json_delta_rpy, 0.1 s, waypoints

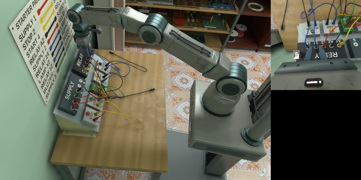R 738 -124 970, -8 -2 -100, -15 99 0, 21. Base. Camera 366 653 1692, 9 -63 -77, -98 -20 6

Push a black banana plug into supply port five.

{"arm": {"position": {"x": -9.5, "y": 0.7, "z": 39.9}, "rotation": {"roll": 0.1, "pitch": -0.5, "yaw": 0.1}}, "base": {"forward": -0.1, "left": 0.0, "turn_left": 0.0}}
